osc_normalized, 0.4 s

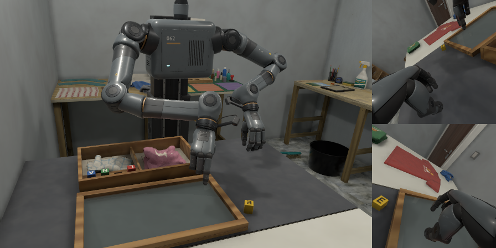R 611 -100 103, 6 -5 -100, 83 -55 8, 27, tips 17 17 123, 26 76 125, 6 44 75, -13 40 66. L 407 179 76, 0 -9 -100, -100 5 0, 33, tips 17 -22 124, 26 -71 124, 6 -71 125, -15 -71 121. Base. Camera 1271 -413 541, -88 33 -36, 34 94 4

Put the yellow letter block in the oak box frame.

[0.272, 0.416, -0.053, -0.005, -0.004, -0.152, 0.45, 0.000, 0.000, 0.000, 0.000, 0.000, 0.000, 0.000, 0.000, 0.000, 0.000, 0.000, 0.000, 0.000, 0.000, 0.000, 0.000, 0.000, 0.000, 0.32, 0.000, 0.000, 0.000, 0.000, 0.000, 0.000, 0.000, 0.000, 0.000, 0.000, 0.000, 0.000, 0.000, 0.000, 0.000]
